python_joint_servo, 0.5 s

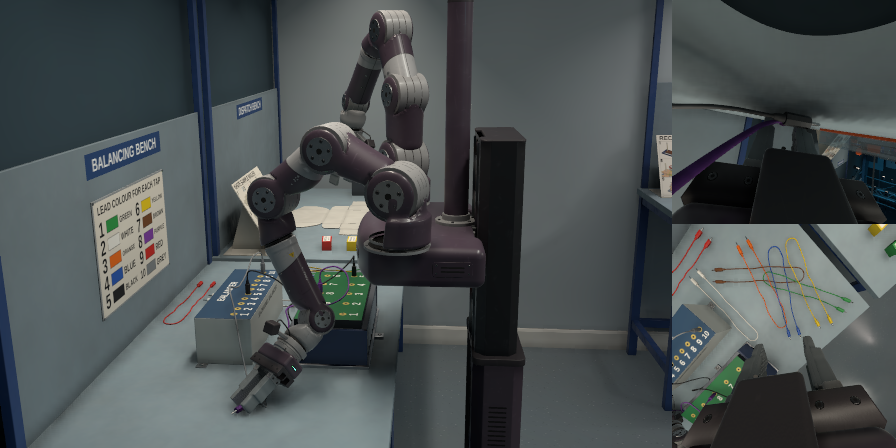R joints 60 -3 17 125 13 28 -36, 242 -452 330, 21 -14 -97, -57 -82 -1, 50. L joints -16 61 56 89 51 -71 -156, 358 277 18, 57 61 -55, -73 68 0, 27. Torso joints 851. Base. Camera 9 1536 696, 12 -96 -24, -99 -12 -2
right.servo_j([1.043, -0.051, 0.291, 2.186, 0.235, 0.496, -0.624])
right.gripper.move(0.050)
left.servo_j([-0.271, 1.058, 0.981, 1.559, 0.898, -1.245, -2.714])
left.gripper.move(0.027)
torso.move(0.851)
base.move(0.000, 0.000, 0.000)

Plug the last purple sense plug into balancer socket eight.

right.servo_j([1.042, -0.052, 0.290, 2.185, 0.233, 0.497, -0.621])
left.servo_j([-0.274, 1.067, 0.979, 1.552, 0.902, -1.243, -2.714])
left.gripper.move(0.000)
